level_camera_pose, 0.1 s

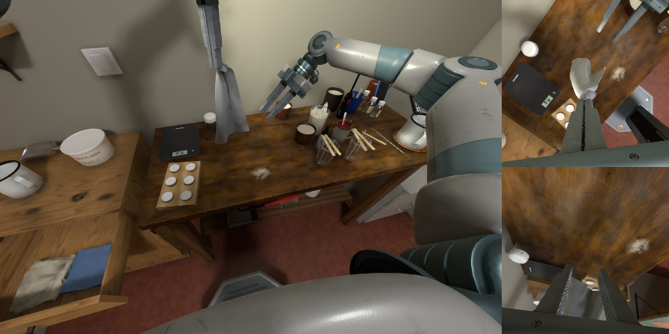R 61 364 568, -63 75 -21, 37 5 -93, 45. L -90 161 481, -1 100 0, 88 0 -47, 1. Base. Head -14 50. Camera 676, 0 77 63, 100 0 0
R515591392437575479537505407045 L478540370499600500588500453001 B500500500 E500500

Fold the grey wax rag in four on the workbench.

R513589388424561476533504406048 L478540370499600500596500473000
